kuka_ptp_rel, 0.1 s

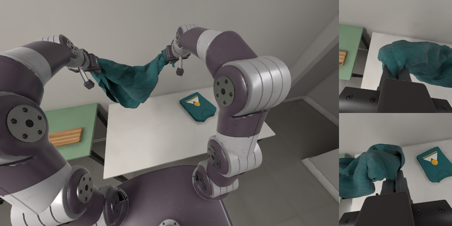R joints -2 8 2 91 1 34 -1, 574 -165 1545, 70 4 -71, 5 -100 -1, 8. L joints 2 8 2 91 4 34 -6, 574 194 1545, 70 -2 -71, -3 -100 0, 11. Torso joints 991. Base. Camera 15 -17 1860, 60 -14 -79, -23 -97 0

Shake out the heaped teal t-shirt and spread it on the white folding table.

R: PTP_REL {A1 0.36, A2 0.00, A3 0.02, A4 0.00, A5 0.44, A6 -0.01, A7 -0.62}
R: GRIP(4.2)
L: PTP_REL {A1 0.36, A2 -0.02, A3 0.03, A4 0.04, A5 0.46, A6 -0.03, A7 -0.64}
L: GRIP(5.7)
